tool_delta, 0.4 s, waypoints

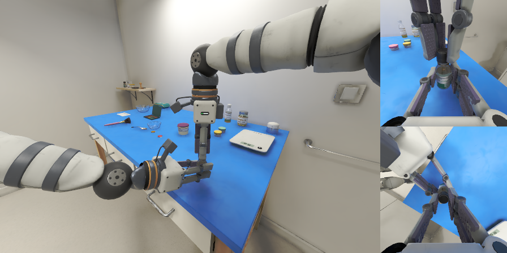R 36 191 320, 0 100 0, 5 0 100, 22. L 36 248 320, 80 28 53, 55 0 -83, 29. Camera 1204, 0 34 94, 100 0 0

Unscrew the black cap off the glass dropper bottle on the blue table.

R500500500500500486478 L500500500500500500472
